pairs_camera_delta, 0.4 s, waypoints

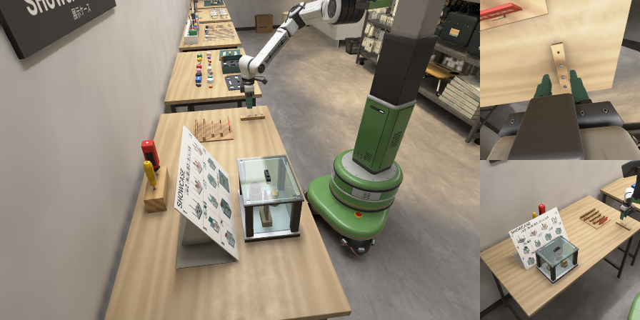R 50 -309 1530, 4 80 60, -10 -60 80, 39. Base. Camera 768, -4 -80 -60

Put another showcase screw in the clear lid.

position x=+1 y=+14 z=+17 rotation rx=+0.2 ry=-0.6 rz=+0.0 | base forward=+0 left=+0 turn_left=+0.0
